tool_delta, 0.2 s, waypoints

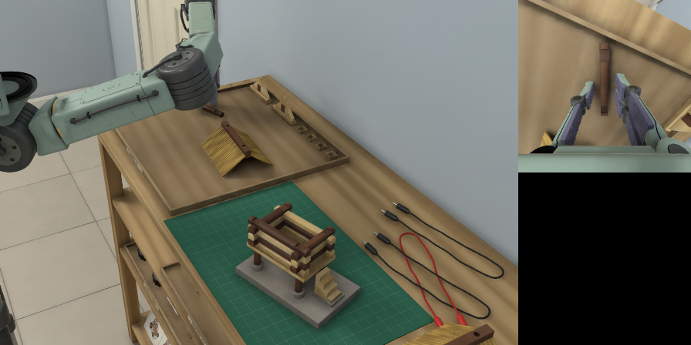R -134 745 1432, 0 100 -1, 65 0 76, 32. Base. Camera 779, 1 56 83, 100 -1 0

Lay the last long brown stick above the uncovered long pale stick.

R500500507500500500500 B499500500
